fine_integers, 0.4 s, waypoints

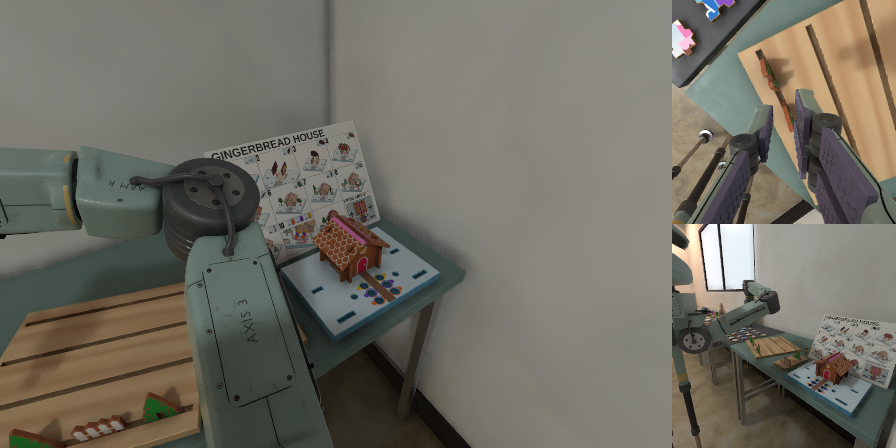R 517 416 206, 6 9 -99, 93 -36 2, 17. Base. Camera 241 -20 539, 80 -19 -57, -23 -97 0
51711,41584,20585,-25506,-17519,-1538,1712,0,0,0

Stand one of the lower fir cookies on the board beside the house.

50315,43467,11926,-21642,-22694,-182,1712,4,-13,-1
